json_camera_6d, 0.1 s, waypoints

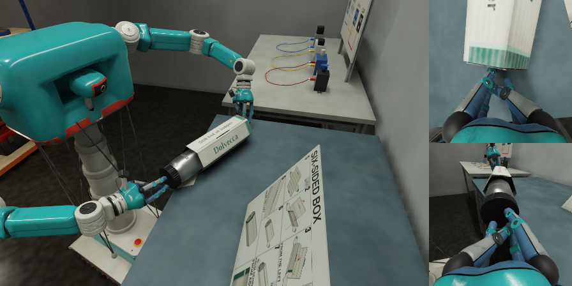R -174 123 803, 70 -35 63, 50 86 -8, 0, tips 0 18 115, 18 0 131, 0 24 132, -19 0 131. L 115 -93 1059, -3 99 14, -99 -1 -13, 0, tips 0 -21 112, 17 0 131, 0 -24 130, -18 0 131. Base. Camera 1430, -2 -80 -60
{"right": {"position": [-0.174, 0.123, 0.803], "rotation": [0.512, -0.370, -0.775, 0.504, 0.860, -0.078], "gripper": 0.000, "thumb": [0.000, 0.018, 0.115], "index": [0.018, 0.000, 0.131], "middle": [0.000, 0.024, 0.132], "ring": [-0.019, 0.000, 0.131]}, "left": {"position": [0.115, -0.093, 1.059], "rotation": [0.131, 0.140, -0.982, -0.991, -0.009, -0.133], "gripper": 0.000, "thumb": [0.000, -0.021, 0.112], "index": [0.017, 0.000, 0.131], "middle": [0.000, -0.024, 0.130], "ring": [-0.018, 0.000, 0.131]}, "base": [0.000, 0.000, 0.000]}

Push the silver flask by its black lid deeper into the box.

{"right": {"position": [-0.177, 0.122, 0.802], "rotation": [0.242, -0.591, -0.770, 0.468, 0.766, -0.440], "gripper": 0.000, "thumb": [0.000, 0.022, 0.112], "index": [0.018, 0.000, 0.130], "middle": [0.000, 0.018, 0.131], "ring": [-0.018, 0.000, 0.131]}, "left": {"position": [0.113, -0.092, 1.057], "rotation": [0.134, 0.140, -0.981, -0.990, -0.015, -0.137], "gripper": 0.000, "thumb": [0.000, -0.022, 0.111], "index": [0.018, 0.000, 0.131], "middle": [0.000, -0.022, 0.129], "ring": [-0.019, 0.000, 0.131]}, "base": [0.001, 0.000, 0.000]}
